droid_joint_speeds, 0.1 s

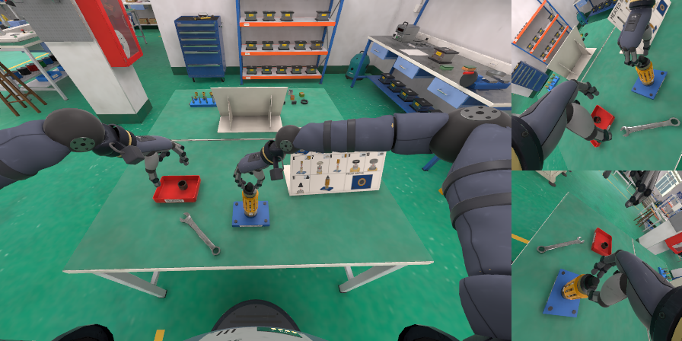R joints 96 26 -111 98 103 -34 -15, 498 20 204, 0 0 -100, 20 98 0, 31, tips 15 24 124, 24 69 125, 6 70 125, -10 40 66, -21 39 60. L joints 87 74 -80 127 78 -62 26, 466 239 309, 0 0 -100, -87 49 0, 80, tips 15 1 125, 24 -94 126, 6 -94 125, -10 -41 67, -21 -39 60. Torso joints 775. Base. Head 0 48. Camera 129 0 684, 67 0 -74, 0 -100 0

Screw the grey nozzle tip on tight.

[-0.79, -0.17, 1.09, -0.75, 0.54, -1.39, -2.12, 0.68, 0.000, 0.000, 0.000, 0.000, 0.000, 0.000, 0.000, 0.000, 0.000, 0.000, 0.000, 0.000, 0.000, 0.000, 0.000, -0.01, -0.01, -0.01, -0.01, -0.01, 0.01, 0.00, 0.16, 0.000, 0.000, 0.000, 0.000, 0.000, 0.000, 0.000, 0.000, 0.000, 0.000, 0.000, 0.000, 0.000, 0.000, 0.000, 0.003, 0.000, 0.000, 0.00, 0.00, 0.00]
